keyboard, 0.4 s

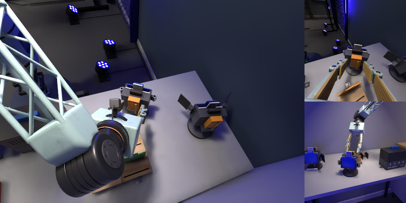R -24 559 293, 15 70 70, 98 0 -20, 66. Camera 714, 8 86 50, 100 -10 0

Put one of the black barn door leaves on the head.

> a26 r4 s37 k14 q5 j2 x40
